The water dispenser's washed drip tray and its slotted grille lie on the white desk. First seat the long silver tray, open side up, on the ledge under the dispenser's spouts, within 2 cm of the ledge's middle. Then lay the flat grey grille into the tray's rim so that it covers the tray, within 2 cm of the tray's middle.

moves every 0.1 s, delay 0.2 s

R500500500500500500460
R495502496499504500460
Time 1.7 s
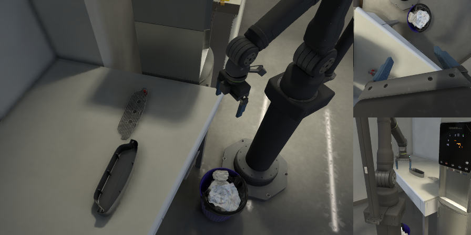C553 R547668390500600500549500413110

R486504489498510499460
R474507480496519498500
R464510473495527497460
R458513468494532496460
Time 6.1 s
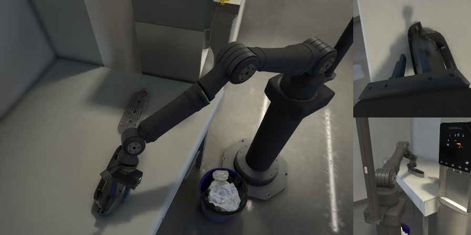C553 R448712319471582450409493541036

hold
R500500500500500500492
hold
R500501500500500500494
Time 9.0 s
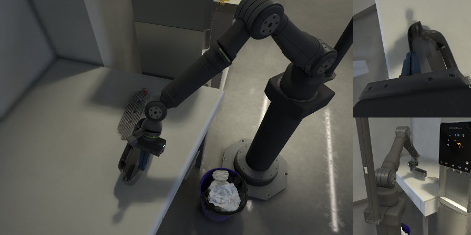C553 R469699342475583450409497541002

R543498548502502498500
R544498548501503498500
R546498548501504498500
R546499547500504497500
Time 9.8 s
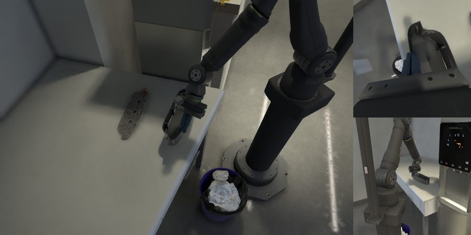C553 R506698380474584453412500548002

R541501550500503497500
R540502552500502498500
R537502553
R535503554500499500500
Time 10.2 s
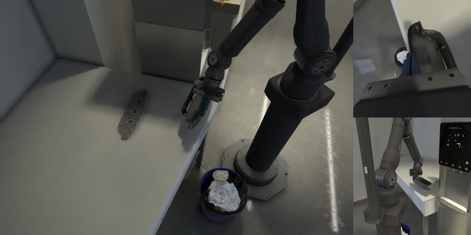C553 R527697403474585454416504554002

R533503556500497501500
R530504556501496501500
R528504559501495502500
R525505559501494503500
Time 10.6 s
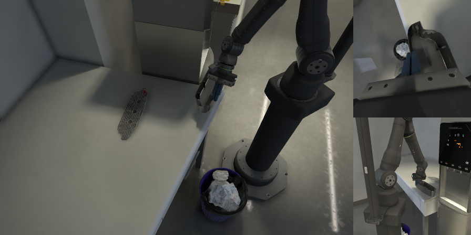C553 R542698424474584453415504553002

R524506560501494504500
R524506559501495504500
R524506557501495504500
R524506553501496504500
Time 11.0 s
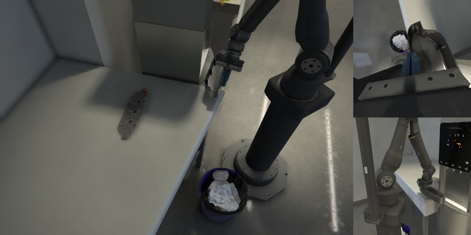C553 R554700448474583451412500547002

R521505544501497504500
R516504531501498502500
R508502517501498501500
R502501506
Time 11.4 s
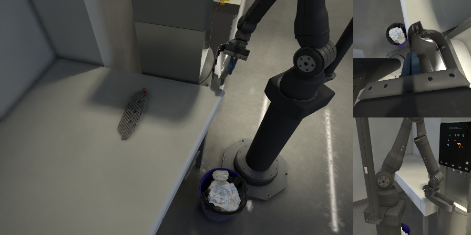C553 R564702469471582450409494542002

hold
R500500501
hold
hold
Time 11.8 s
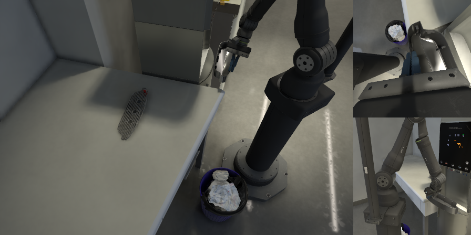C553 R567703473472582450409493540002

R493502504
R486504508
R478506512
R473507514
R469507514
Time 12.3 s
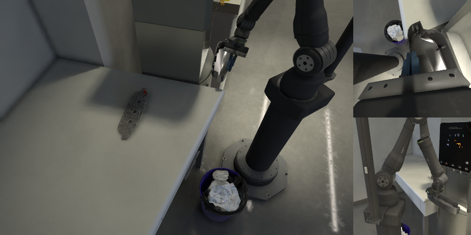C553 R564704475472582450409493540002

R470507512
R474506509
R479506506
R485505504
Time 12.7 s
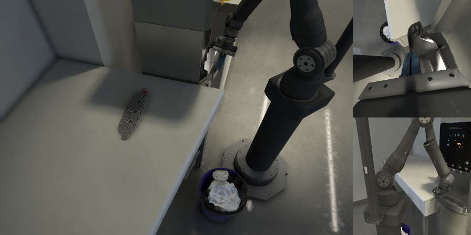C553 R551707481472582450409493540002

R491506503
R495505502
R498504500
R500502500
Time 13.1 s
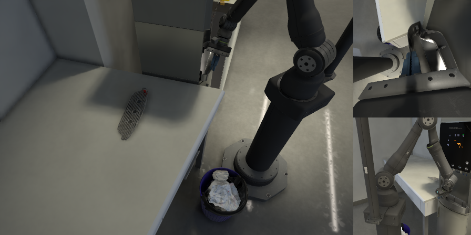C553 R545709482472582450409493540002

hold
R500501500500500500500
R500500500
R500501500500500500520
hold
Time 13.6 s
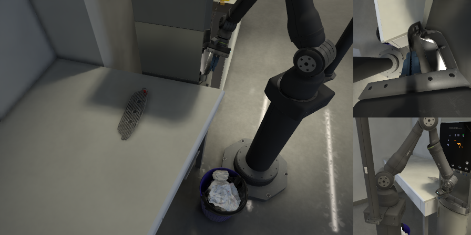C553 R545710482471582450409493540002

hold
hold
R500499500
R501493500
R502486500
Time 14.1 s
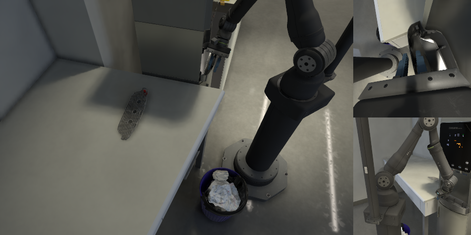C553 R545710482471582450409493540022

R506480499
R510477497
R515478491502500499500
R517482485504500499496
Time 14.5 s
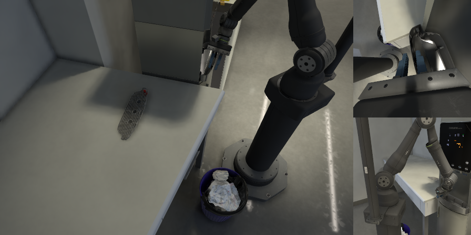C553 R546705482471582450409493541022

R511490474509501499500
R502497465514502499500
R492501457518502500500
R484502455520503503500
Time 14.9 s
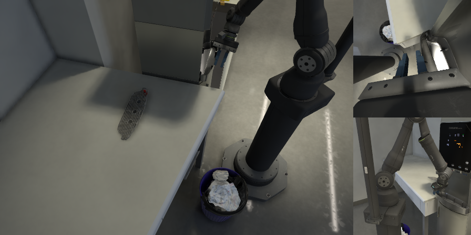C553 R552698476472585456409491541022

R477503455520503505500
R470503459519503507500
R459503463518502510500
R450503468517501512500
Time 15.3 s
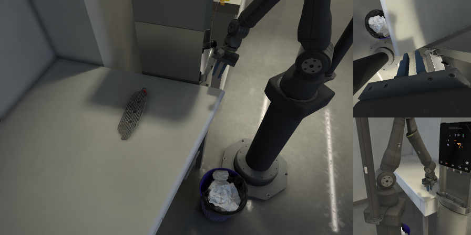C553 R547699460469593478411480540018

R441504473514500514500
R434504477512499515500
R429505480511499516500
R428505482510499517500
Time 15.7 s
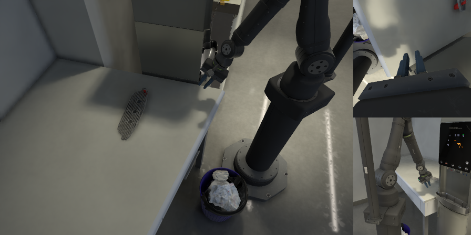C553 R526701445455589505417456533018

R428506482509499518500
R429506482509499519500
R432506483508498520500
R437506484507498519500
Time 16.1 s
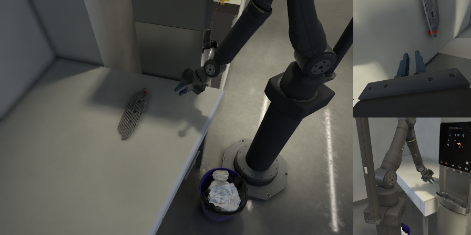C553 R497703438436575517429433524018

R451505488505498516500
R464505491504498512500
R480503496502499507500
hold
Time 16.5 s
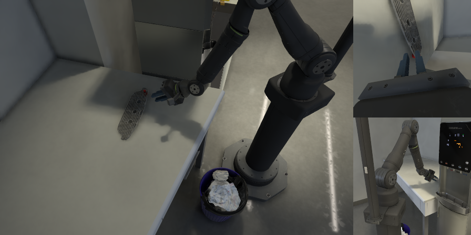C553 R473705431419554522448416514018

hold
R500501501
hold
hold
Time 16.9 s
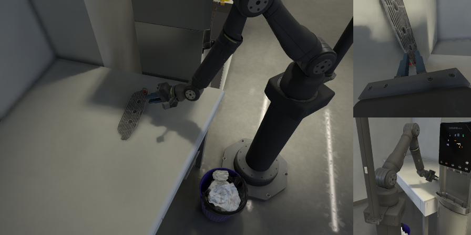C553 R467706430415548522453412512018

R498504501
R497507502
R495511502
R493513502500499500500
R491514503
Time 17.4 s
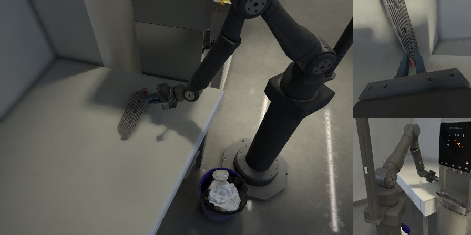C553 R467707431415549522453413512018

R492513504
R492509503
R492507502
R494504501
